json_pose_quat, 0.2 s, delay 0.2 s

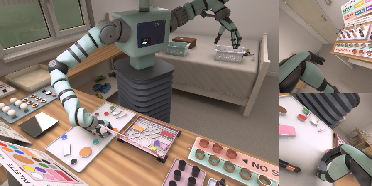R 243 -412 17, 0 0 -100, -6 100 0, 21, tips 12 23 104, 20 57 105, 5 57 105. L 418 176 411, 0 0 -100, -100 0 0, 81, tips 13 10 103, 18 -89 104, 3 -90 105. Base. Camera 863 -554 642, -73 43 -53, 53 85 -4
{"right": {"position": [0.243, -0.412, 0.017], "rotation": [0.001, -0.031, 1.000, -0.002], "gripper": 0.021, "thumb": [0.012, 0.023, 0.104], "index": [0.020, 0.057, 0.105], "middle": [0.005, 0.057, 0.105]}, "left": {"position": [0.418, 0.176, 0.411], "rotation": [0.001, 0.707, -0.708, 0.002], "gripper": 0.081, "thumb": [0.013, 0.010, 0.103], "index": [0.018, -0.089, 0.104], "middle": [0.003, -0.090, 0.105]}, "base": [0.000, 0.000, 0.000]}

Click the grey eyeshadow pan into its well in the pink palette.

{"right": {"position": [0.242, -0.411, 0.023], "gripper": 0.007, "thumb": [0.014, 0.033, 0.101], "index": [0.019, 0.051, 0.103], "middle": [0.005, 0.052, 0.103]}}
